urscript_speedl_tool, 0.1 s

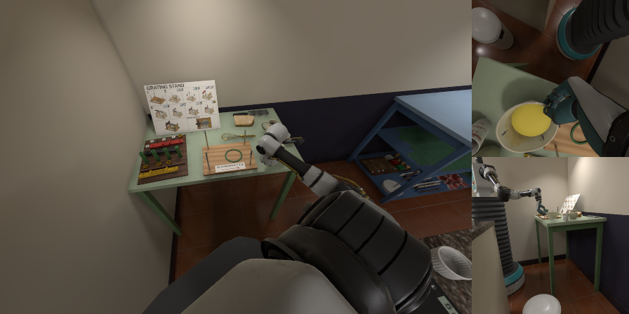R 179 613 538, 8 68 73, -6 74 -67, 0, tips 16 38 124, 22 53 126, 4 52 123, -13 48 122, -28 49 110. Base. Head -36 49. Camera 1548, 0 75 66, 100 0 0

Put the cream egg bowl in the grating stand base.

speedl(in_tool([0.004, -0.009, -0.010, 0.07, 0.01, 0.00]), a=5)
rq_move(255)
set_thumb([0.000, 0.000, 0.000])
set_index([0.000, 0.000, 0.000])
set_middle([0.000, 0.000, 0.000])
set_ring([0.000, 0.000, 0.000])
set_little([0.000, 0.000, 0.000])
set_base([0.000, 0.000, 0.00])
set_head([0.00, 0.00])
